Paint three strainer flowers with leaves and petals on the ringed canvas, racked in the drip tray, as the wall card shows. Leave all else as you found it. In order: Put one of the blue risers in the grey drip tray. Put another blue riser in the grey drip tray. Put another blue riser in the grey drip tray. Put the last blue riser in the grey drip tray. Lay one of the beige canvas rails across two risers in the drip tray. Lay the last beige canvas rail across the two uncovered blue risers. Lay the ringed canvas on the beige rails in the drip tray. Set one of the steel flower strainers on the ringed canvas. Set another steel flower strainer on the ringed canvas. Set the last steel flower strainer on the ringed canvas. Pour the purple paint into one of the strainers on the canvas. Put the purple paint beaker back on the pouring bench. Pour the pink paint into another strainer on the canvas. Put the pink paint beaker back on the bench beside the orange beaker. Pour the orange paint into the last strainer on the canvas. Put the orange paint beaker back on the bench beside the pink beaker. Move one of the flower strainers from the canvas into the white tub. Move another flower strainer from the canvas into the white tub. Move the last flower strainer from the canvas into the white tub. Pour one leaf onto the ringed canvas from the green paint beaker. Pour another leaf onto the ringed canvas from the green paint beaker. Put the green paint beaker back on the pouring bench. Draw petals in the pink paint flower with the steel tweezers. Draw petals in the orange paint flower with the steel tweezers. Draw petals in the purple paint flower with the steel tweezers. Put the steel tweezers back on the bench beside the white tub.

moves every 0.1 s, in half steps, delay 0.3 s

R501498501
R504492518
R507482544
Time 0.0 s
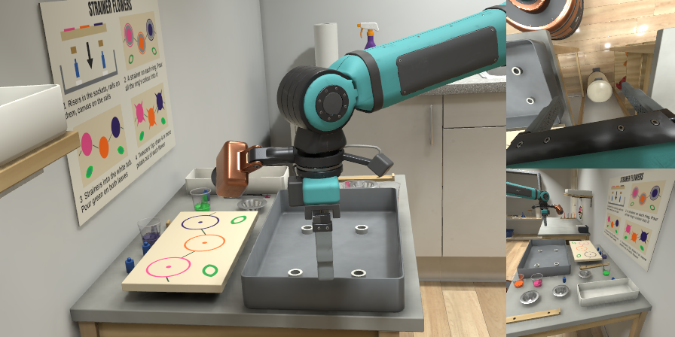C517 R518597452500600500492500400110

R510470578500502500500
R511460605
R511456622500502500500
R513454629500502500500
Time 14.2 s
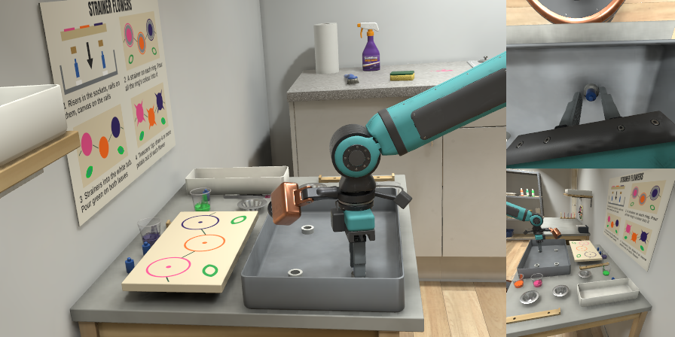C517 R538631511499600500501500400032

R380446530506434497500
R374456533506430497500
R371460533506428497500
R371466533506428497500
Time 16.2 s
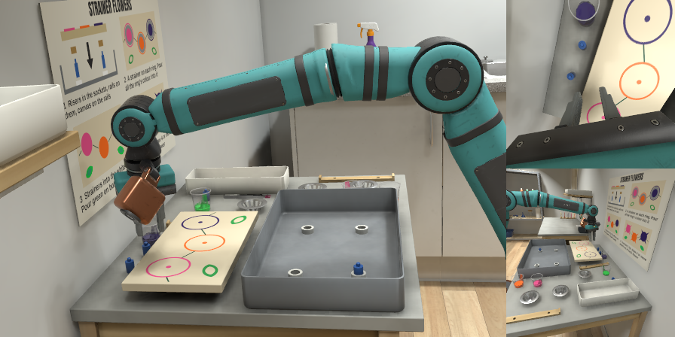C517 R434617537494599511590500544032

hold
hold
hold
hold
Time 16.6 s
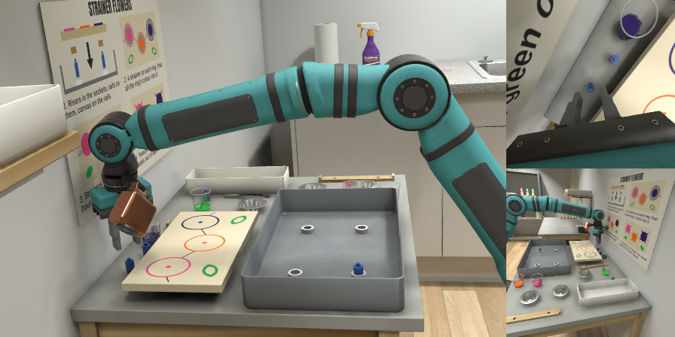C517 R425624540493599511581499558032

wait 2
R503518497500502500500
R503538497
R501552496501502501500
R501548499
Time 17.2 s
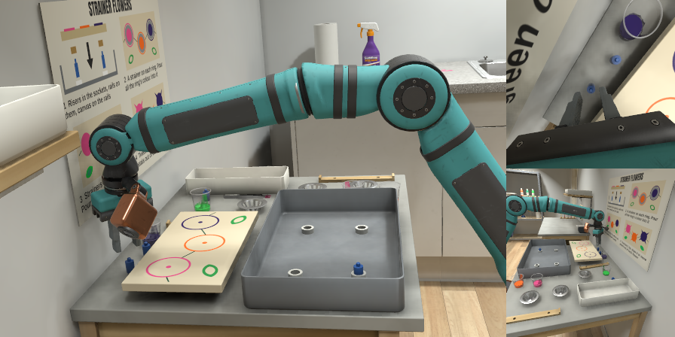C517 R425624540492599511582500558032

R501532499
hold
hold
hold
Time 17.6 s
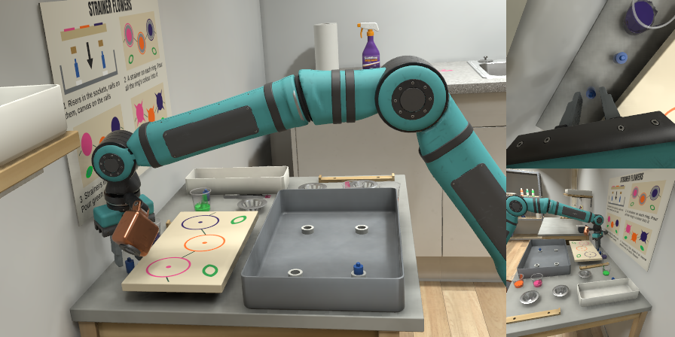C517 R425633539492599512582500557032

R503496500500500500467
hold
hold
hold
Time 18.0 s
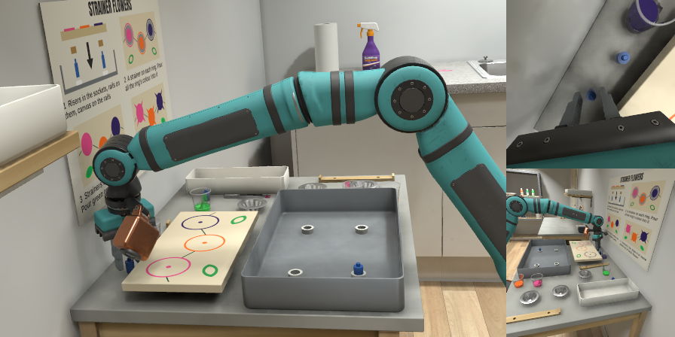C517 R425634539492599512582500557025

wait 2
R503470500
R507440501500502500500
R523404503499510501500
R542388508499522501500
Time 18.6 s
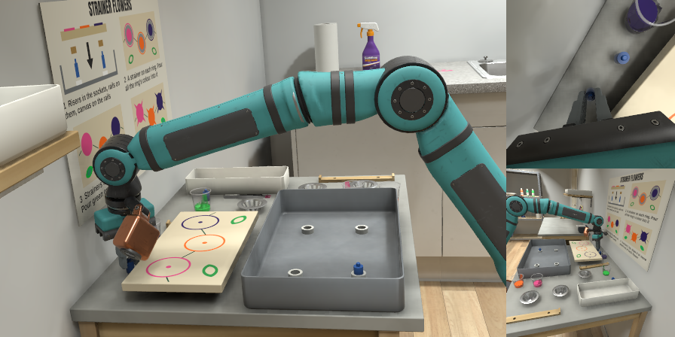C517 R425633539492599512582500557016

R572396516500538500500
R599414523500552500500
R620440527501562499500
R632458527500568500500
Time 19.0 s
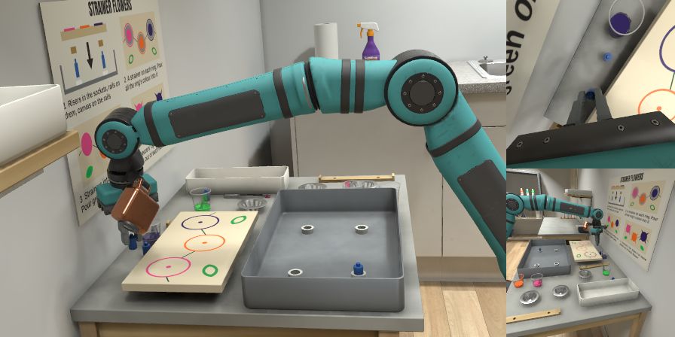C517 R431616541493599512588501548016

R636470528500570500500
R637476530500570500500
R639480531499570499500
R639486528500572497500
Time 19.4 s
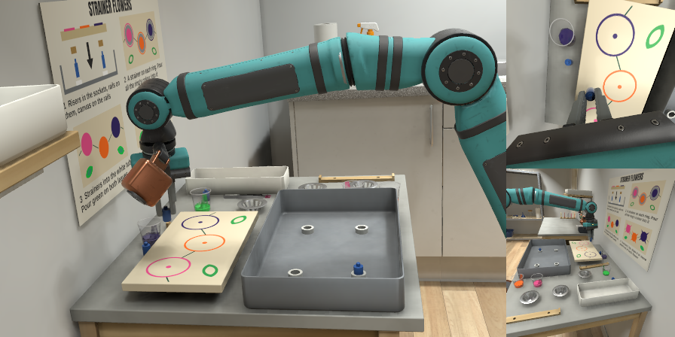C517 R452608545498599514599501510016

R639492528501572499500
R640496527501572499500
R640502527500572500500
R639506528500572500500
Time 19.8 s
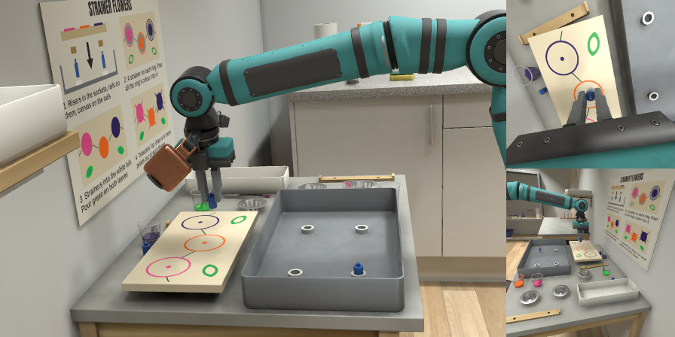C517 R476605551504599513595500467016

R637514527500572500500
R637520527500572500500
R636524525500570500500
R634528527501570499500
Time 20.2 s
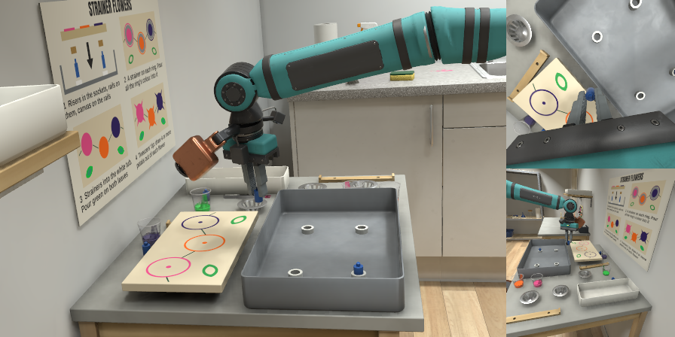C517 R500607556509599510572500430016

R633532525501570499500
R632536524501568499500
R626536524500566500500
R616534523500560500500
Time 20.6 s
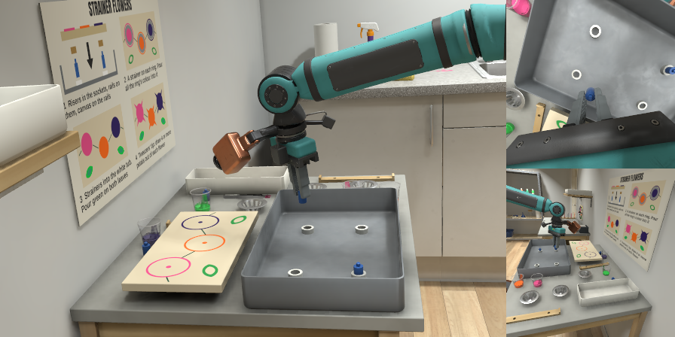C517 R523612560513599505536500407016

R595528518501548499500
R569522513501536499500
R540512506501520499500
hold
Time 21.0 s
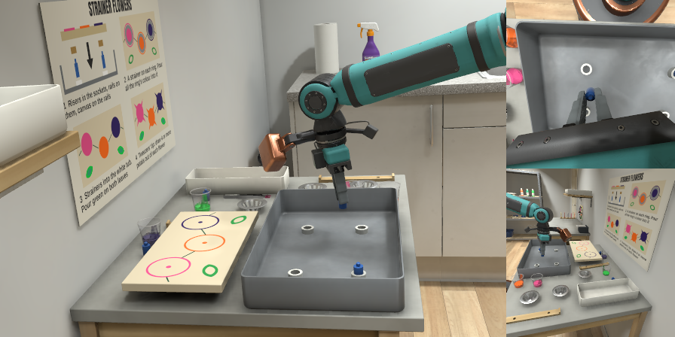C517 R544618564514599500500500400016

hold
hold
hold
hold
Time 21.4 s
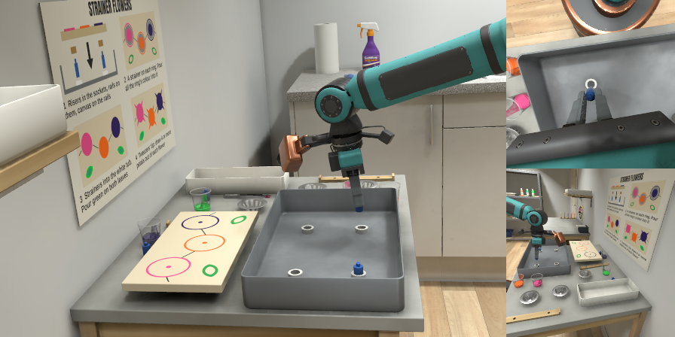C517 R548620565514599499491500400016

hold
R506504500499500501500
R508510500
R508520500
R504526499
R501534499
R501536499
R501534499
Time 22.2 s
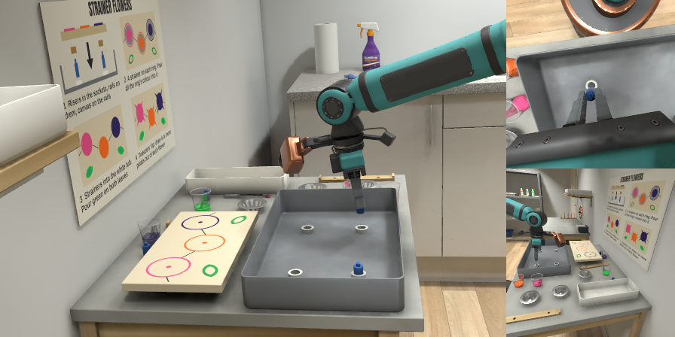C517 R549622565514599498491500400016

R501530499
R501526499
R501522499
R503516500
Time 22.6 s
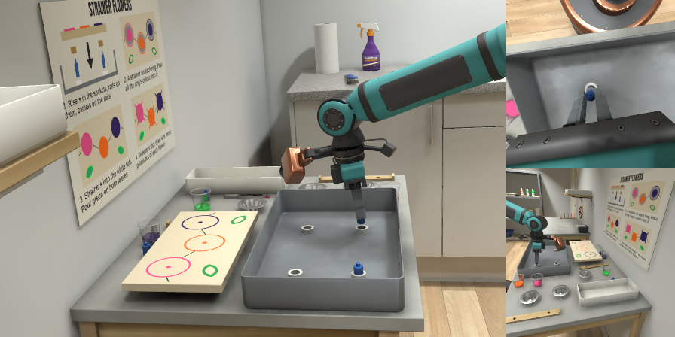C517 R549629565514599498491500400016

hold
hold
hold
R501498499500500500516
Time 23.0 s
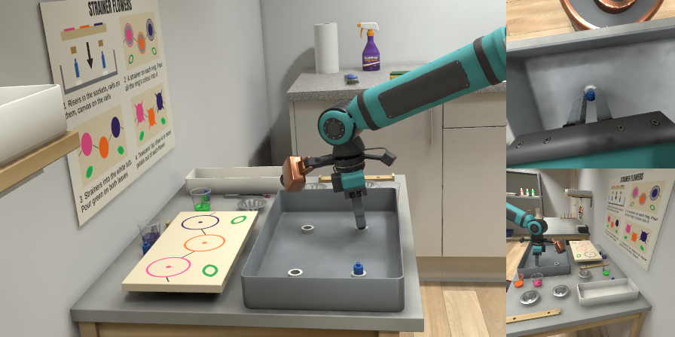C517 R549633565514599498491500400016

hold
hold
hold
hold
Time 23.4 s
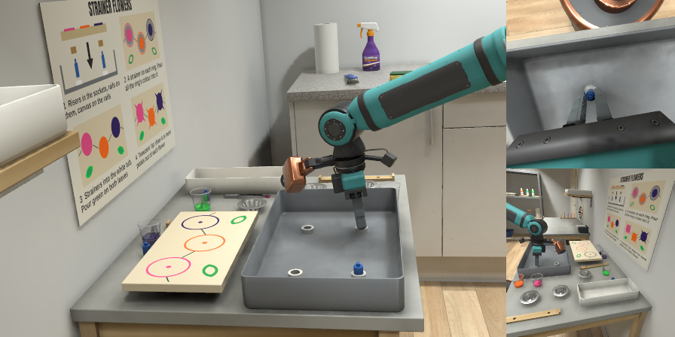C517 R549633565514599498491500400032

hold
R492476500500494500500
R476454499501484499500
R443440497501462499500
R411444496504442499500
R384450494504424499500
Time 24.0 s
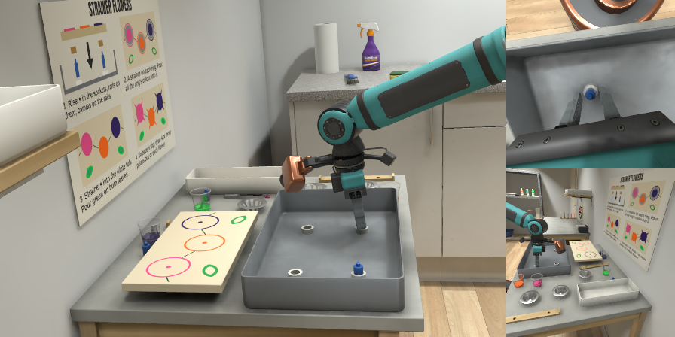C517 R548630565514599499494500400032

R373452494504418499500
R368454493504416499500
R368456493504416499500
R368462493504416499500
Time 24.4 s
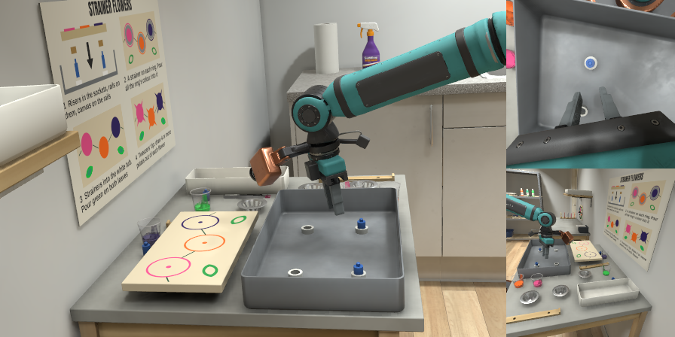C517 R530621565514599507534502406032

R367468494504414499500
R366474493504414499500
R366478493506414500500
R367484492506416500500
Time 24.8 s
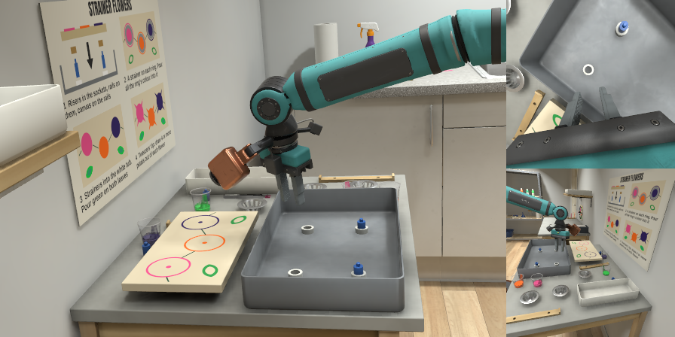C517 R507614564510598516576503435032

R367490492506416500500
R366498490504416499500
R366504490504414499500
R364510489504414499500
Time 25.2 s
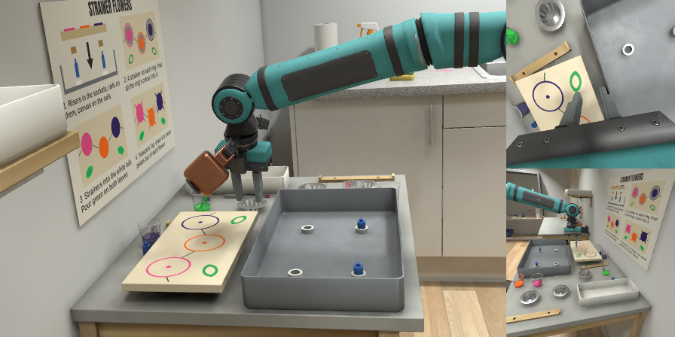C517 R483611563500598522598504481032

R366514490504414499500
R364518489506416500500
R367522489506416500500
R374524487504420501500
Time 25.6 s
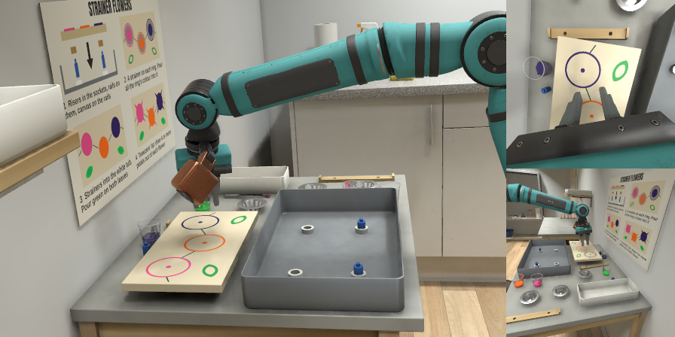C517 R459613561491597521595502532032

R385528490503426500500
R418536492503446500500
R450542496503468500500
R480530497501486501500
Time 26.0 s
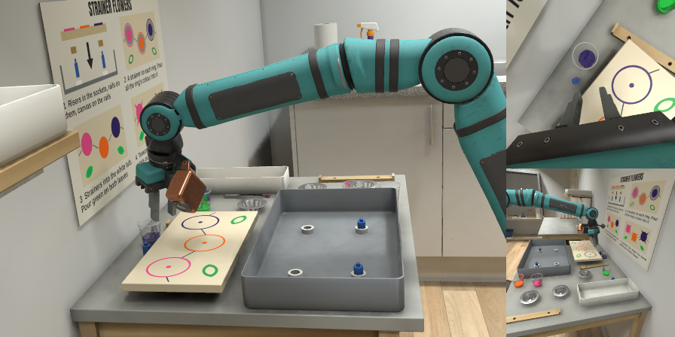C517 R437617559482597517569500573032

R496514499
hold
hold
hold
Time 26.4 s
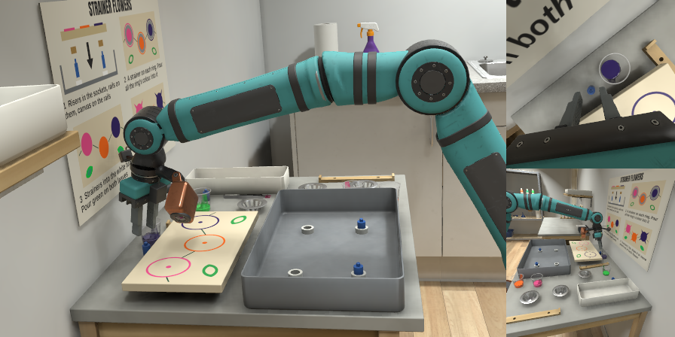C517 R430623559479597515557500582032

hold
R501496499
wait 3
R501518499
R503540497
R503554497
R503550497
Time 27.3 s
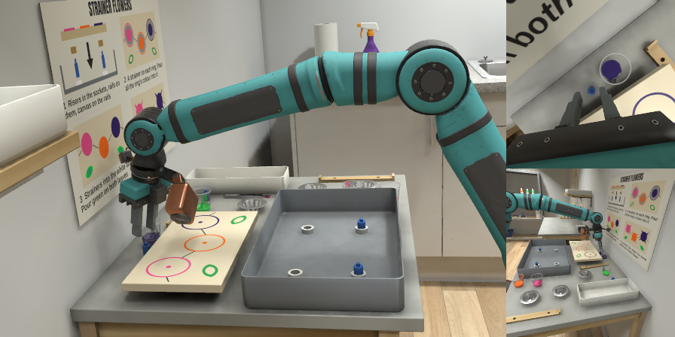C517 R430623559479597515557500582032

R503532497
hold
hold
hold
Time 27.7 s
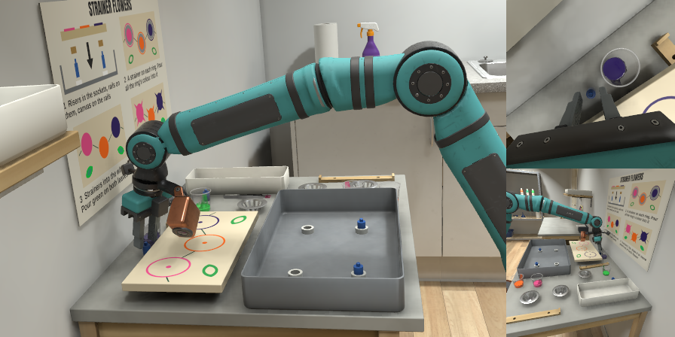C517 R431632558479597515557500582032

R501496499499500501467
hold
hold
hold
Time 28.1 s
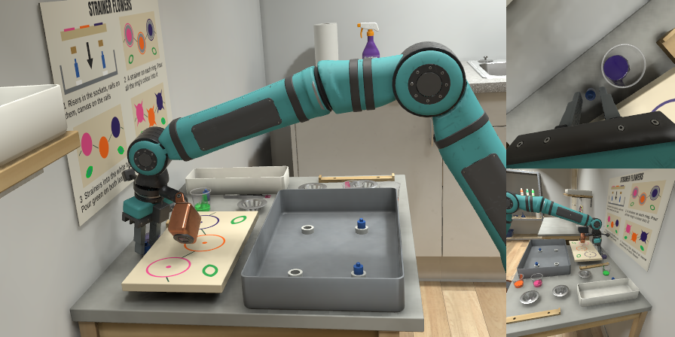C517 R431633558479597515557500582025

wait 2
R501468499
R504438499
R516402493500510500500
R533392484500524500500
